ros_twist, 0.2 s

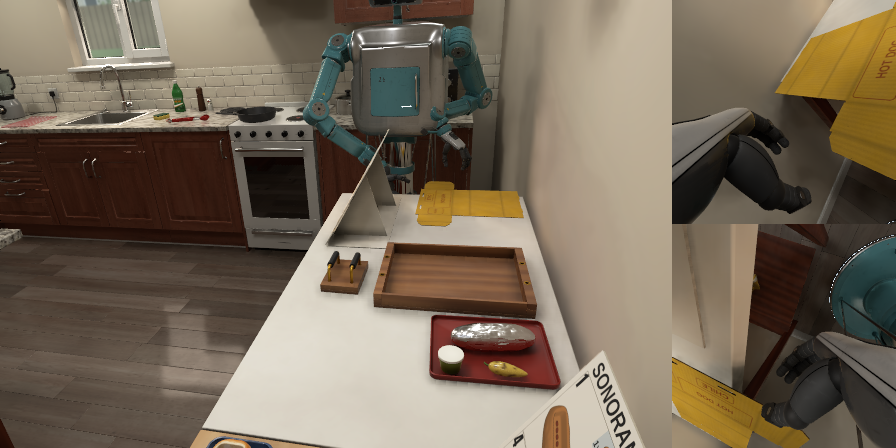R 270 71 0, 38 93 0, 0 0 -100, 40, tips 15 20 124, 21 74 125, 4 75 126. L 139 246 55, 0 0 -100, -38 -92 0, 60, tips 15 -9 124, 21 -84 125, 5 -84 125. Base. Camera 2052 346 670, -87 -28 -41, -28 96 -7

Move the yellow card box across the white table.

right_twist: {linear: {x: 0.053, y: 0.123, z: 0.004}, angular: {x: 0.00, y: 0.00, z: -0.04}}
right_gripper: {position: 0.040}
right_thumb: {thumb_x: 0.000, thumb_y: 0.000, thumb_z: 0.000}
right_index: {index_x: 0.000, index_y: 0.000, index_z: 0.000}
right_middle: {middle_x: 0.000, middle_y: 0.000, middle_z: 0.000}
left_twist: {linear: {x: 0.000, y: 0.000, z: 0.000}, angular: {x: 0.00, y: 0.00, z: 0.00}}
left_gripper: {position: 0.060}
left_thumb: {thumb_x: 0.000, thumb_y: 0.000, thumb_z: 0.000}
left_index: {index_x: 0.000, index_y: 0.000, index_z: 0.000}
left_middle: {middle_x: 0.000, middle_y: 0.000, middle_z: 0.000}
cmd_vel: {linear: {x: 0.000, y: 0.000}, angular: {z: 0.00}}
